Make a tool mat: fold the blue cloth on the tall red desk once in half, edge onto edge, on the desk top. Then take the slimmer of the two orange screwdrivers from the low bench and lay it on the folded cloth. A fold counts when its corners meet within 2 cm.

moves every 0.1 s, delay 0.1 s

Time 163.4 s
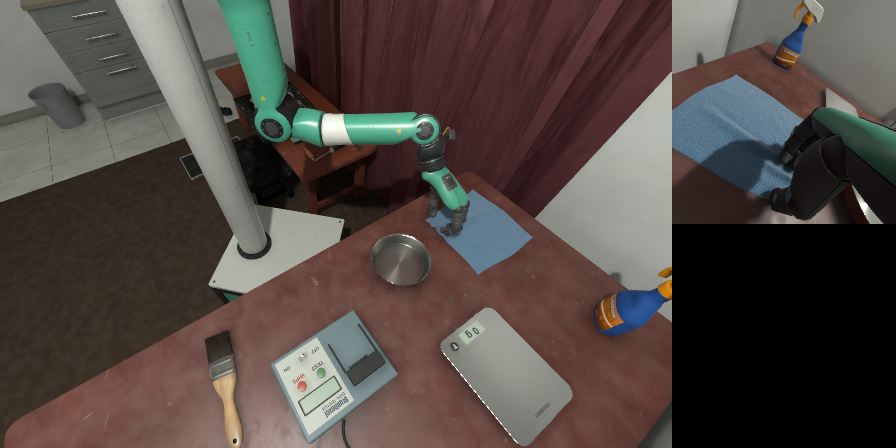C554 R575665376501600499553499415036t521530653i530587655m506586655

R504499495501500500500t500507498i500496499m500498499
R503503497t500501500i500499500m500499500
R501505499t500504499i500497499m500498499
R500506500t500505499i500496499m500497499
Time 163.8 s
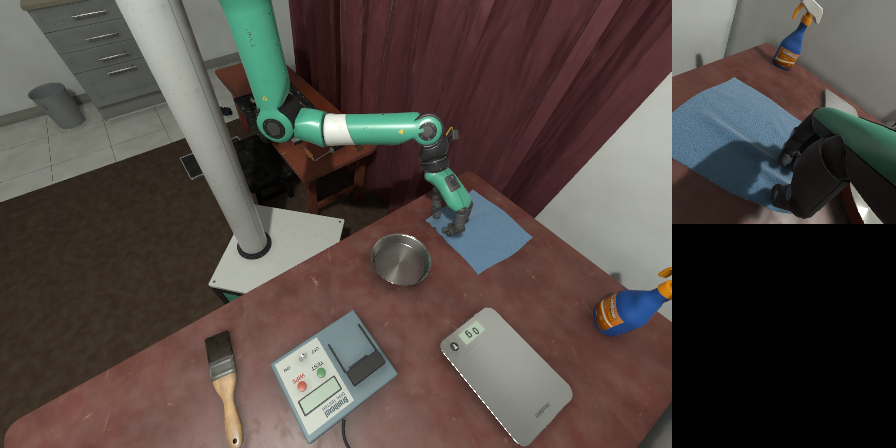C554 R577664374501600500553499415029t521534653i529584654m506584654

R500506500t500498500i500501500m500500501
R500505500t500496501m500501501
R500504500
Rt500497501
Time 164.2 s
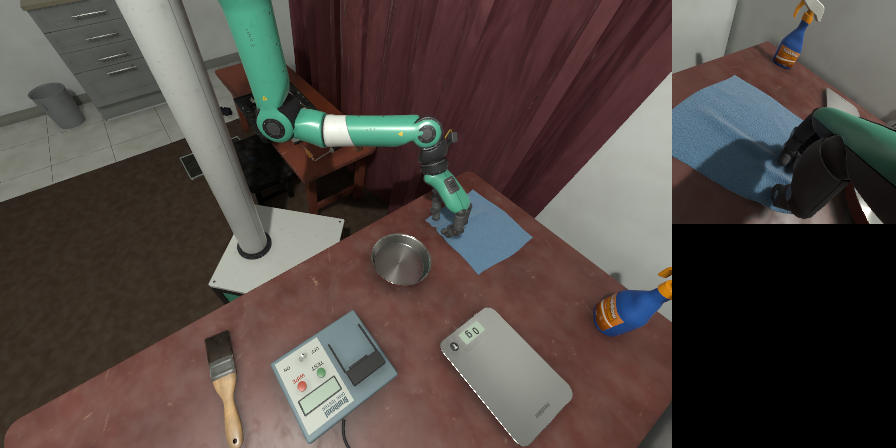C554 R577666374501600499553499415028t521534652i529584654m506583654

R500503501500500501500t500496501
Rm500502501
Rt500496501
Rt500500501i500499500m500498500
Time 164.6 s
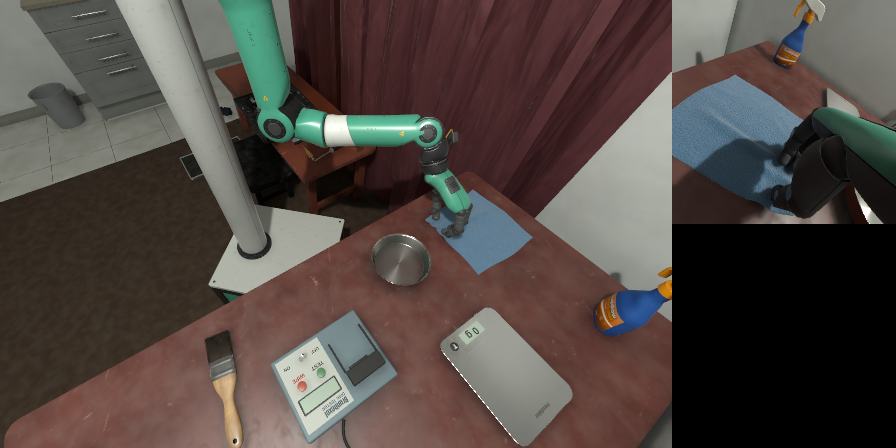C554 R577666374500600499553500415030t521533653i529584654m506584655

Rt500504500i500494500m500495500
R499504500i500491501m500495500
Rt500505500i500497501m500495500
Rt500505500i500496500m500495500
Rt500505500
